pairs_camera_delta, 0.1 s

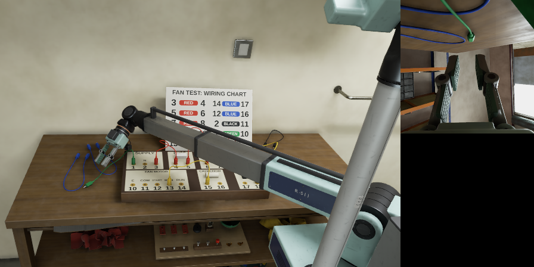R -396 112 1400, -48 81 -33, 84 33 -43, 23. Base. Camera 884, 9 -87 -49

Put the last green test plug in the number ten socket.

position x=-10 y=+22 z=-12 rotation rx=+0.1 ry=+0.0 rz=+0.0
